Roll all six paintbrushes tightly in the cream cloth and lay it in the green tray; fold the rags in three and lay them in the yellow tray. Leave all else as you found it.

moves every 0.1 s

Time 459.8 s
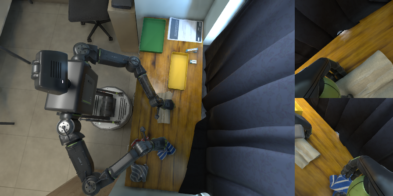C579 R518755229500600500599500514044t515518624i521576625m504576625r487577621l472579610e432702181 L538789287501600500400501507043t515481625i521423626m504422625r487426622l472425609e475733356

L498499502m500503499
L498500501t501488498i500506499r500503500l500501500
L497500501
Lt500489498
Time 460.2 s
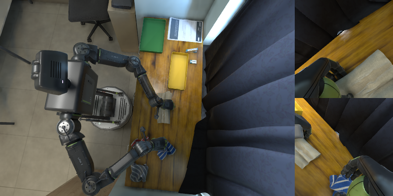C579 R518755229500600500599500514044t515518624i521576625m504576625r487577621l472579610e432702181 L538789287501600500400501507042t516480624i521423625m504423625r487426622l472426609e475733357

hold
L498500501m500503500
Lt500492499i500505500m500502500
hold
Lt500491499m500503500
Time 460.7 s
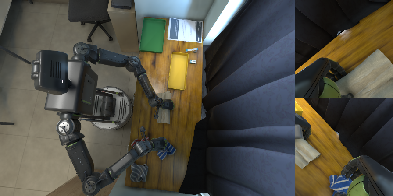C579 R518755229500600500599500514044t515518624i521576625m504576625r487577621l472579610e432702181 L537789287501600500400501507042t516480625i521423626m504423625r487427622l472426609e475733357

Lt500489498i500506499
Li500507499l500501500
Lm500504499
Lt500490498
Lm500503499
Lt500489498
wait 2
L498501501t500492499i500505500
hold
L499502501
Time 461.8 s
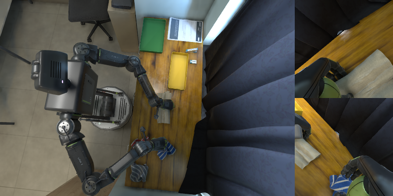C579 R518755229500600500599500514044t515518624i521576625m504576625r487577621l472579610e432702181 L537789287501600500400501507042t516480624i521423626m504423625r487427622l472427609e475733357

Lt500490498i500506499
Lt500492499
hold
hold
